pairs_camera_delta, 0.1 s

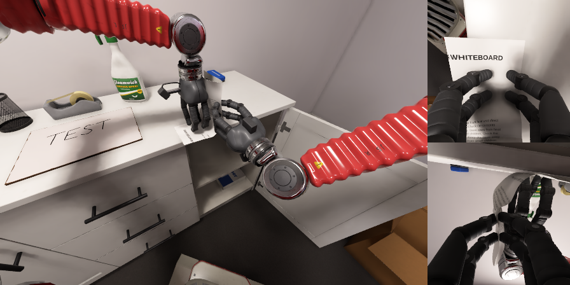R 20 -90 400, -49 -67 56, -87 44 -24, 0, tips 16 -6 148, 18 6 148, -18 7 148, -18 -7 148. L -58 -64 472, 0 72 70, -48 -61 63, 20, tips 18 18 146, 18 -18 147, -18 -18 147, -18 18 146. Head 16 44. Camera 1118, 0 -72 -70

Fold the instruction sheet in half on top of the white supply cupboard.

R: position x=+10 y=+0 z=+8 rotation rx=+3.9 ry=+4.9 rz=-5.0 grip=+1 thumb thumb_x=+2 thumb_y=+33 thumb_z=-22 index index_x=+0 index_y=-44 index_z=-35 middle middle_x=+0 middle_y=-44 middle_z=-35 ring ring_x=+0 ring_y=+45 ring_z=-35 | L: position x=+0 y=+1 z=+2 rotation rx=+0.0 ry=-0.1 rz=+0.0 grip=+3 thumb thumb_x=+0 thumb_y=+0 thumb_z=+0 index index_x=+0 index_y=-2 index_z=+0 middle middle_x=+0 middle_y=-1 middle_z=+0 ring ring_x=+0 ring_y=+1 ring_z=+1
